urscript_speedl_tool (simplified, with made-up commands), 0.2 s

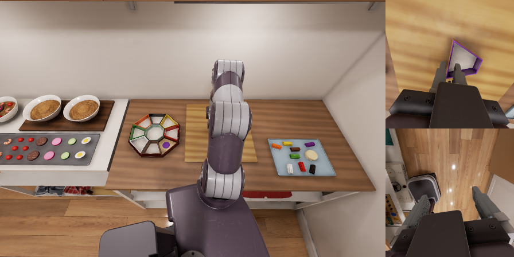R 522 592 -415, 0 100 0, 21 0 -98, 94. L 119 768 555, 0 100 1, 100 0 -1, 18. Base. Head 78 56. Camera 845, 0 83 56, 100 0 0

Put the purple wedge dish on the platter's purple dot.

right: speedl(in_tool([0.000, 0.000, 0.000, 0.00, 0.00, 0.00]), a=5)
right: rq_move(0)
left: speedl(in_tool([-0.003, -0.002, 0.083, 0.00, 0.00, 0.00]), a=5)
left: rq_move(205)
set_base([0.000, 0.000, 0.00])
set_head([0.00, 0.00])
